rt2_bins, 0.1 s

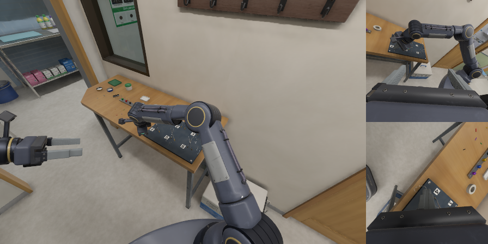R 653 48 938, 38 3 -92, 92 -1 38, 0. L 405 231 1181, 20 -87 -45, -80 -41 44, 110. Camera 52 -20 1557, 69 -19 -70, -26 -97 0

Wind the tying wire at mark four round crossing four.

0 125 125 128 121 128 140 255 128 128 128 128 128 128 0
